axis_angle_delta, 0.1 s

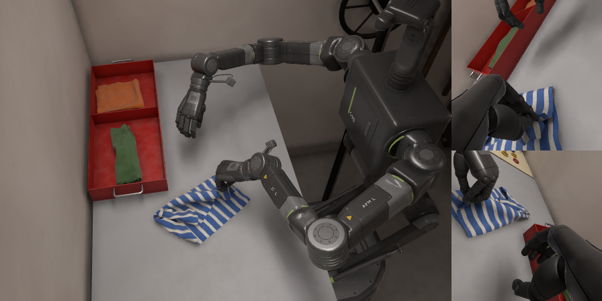R 540 -214 118, 8 12 -99, 55 82 14, 40, tips 15 19 124, 21 74 126, 4 75 126, -13 75 122, -28 76 109. L 468 -21 56, 7 -6 -100, -77 63 -9, 0, tips 13 -44 122, 21 -44 123, 3 -51 127, -12 -47 122, -28 -49 109. Base. Camera 647 752 1234, -13 -60 -79, -98 21 0

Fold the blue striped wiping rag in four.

right position: 0.0 0.0 0.0; thumb: 0.0 0.0 0.0; index: 0.0 0.1 0.0; little: 0.0 0.0 0.1
left position: -0.3 0.5 -0.4; rotation: 0.13 0.49 -0.86 1.0; thumb: 0.8 -3.3 -2.1; index: -0.3 1.9 -1.1; middle: 0.3 1.6 -0.8; little: 0.0 -0.1 0.0
base: 0.0 0.0 0.0
